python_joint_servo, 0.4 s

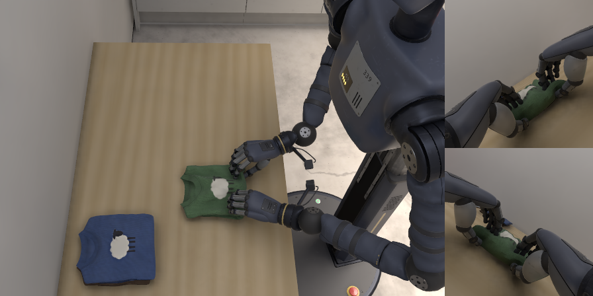R joints -25 23 -45 98 -99 -42 118, 323 -84 26, 60 15 -78, 79 0 61, 19, tips 15 31 124, 21 64 125, 4 65 125, -13 60 122, -28 62 109. L joints -10 27 -53 95 -103 -19 124, 348 5 28, 46 -42 -78, -70 38 -61, 30, tips 15 -24 125, 21 -70 125, 4 -70 125, -13 -70 122, -27 -72 109. Torso joints 851. Base. Camera 609 610 1327, -17 -52 -84, -97 24 4
right.servo_j([-0.431, 0.398, -0.788, 1.705, -1.721, -0.730, 2.065])
right.gripper.move(0.019)
right.move_thumb(0.015, 0.031, 0.124)
right.move_index(0.021, 0.064, 0.125)
right.move_middle(0.004, 0.065, 0.125)
right.move_ring(-0.013, 0.060, 0.122)
right.move_little(-0.028, 0.062, 0.109)
left.servo_j([-0.178, 0.476, -0.922, 1.659, -1.798, -0.331, 2.169])
left.gripper.move(0.030)
left.move_thumb(0.015, -0.024, 0.125)
left.move_index(0.021, -0.070, 0.125)
left.move_middle(0.004, -0.070, 0.125)
left.move_ring(-0.013, -0.070, 0.122)
left.move_little(-0.027, -0.072, 0.109)
torso.move(0.851)
base.move(0.000, 0.000, 0.000)

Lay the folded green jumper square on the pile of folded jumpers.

right.servo_j([-0.423, 0.398, -0.786, 1.698, -1.719, -0.726, 2.068])
right.gripper.move(0.000)
right.move_thumb(0.017, 0.051, 0.117)
right.move_index(0.020, 0.054, 0.122)
right.move_middle(0.004, 0.059, 0.124)
right.move_ring(-0.013, 0.061, 0.122)
left.servo_j([-0.163, 0.477, -0.931, 1.648, -1.808, -0.331, 2.179])
left.gripper.move(0.019)
left.move_thumb(0.015, -0.030, 0.125)
left.move_index(0.021, -0.065, 0.125)
left.move_middle(0.004, -0.065, 0.125)
left.move_ring(-0.013, -0.065, 0.122)
left.move_little(-0.027, -0.067, 0.109)
